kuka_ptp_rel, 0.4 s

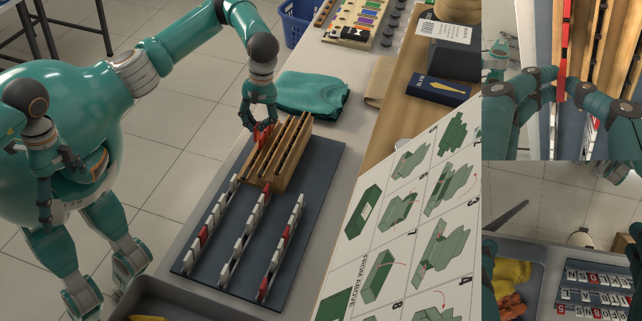R joints 137 67 -60 125 131 -100 -29, 304 -109 250, -1 0 -100, -59 81 1, 126, tips 0 -75 146, 12 74 147, -12 74 147. L joints 137 119 -97 124 -70 98 55, 348 408 140, -3 -1 -100, 93 37 -3, 2, tips 0 10 145, 12 -10 147, -12 -10 147. Torso joints 389. Camera 992 -318 963, -50 51 -70, 72 70 0

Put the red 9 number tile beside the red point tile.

L: PTP_REL {A1 -5.10, A2 0.53, A3 -3.30, A4 2.76, A5 -4.06, A6 -7.59, A7 -0.22}
L: GRIP(0.0)
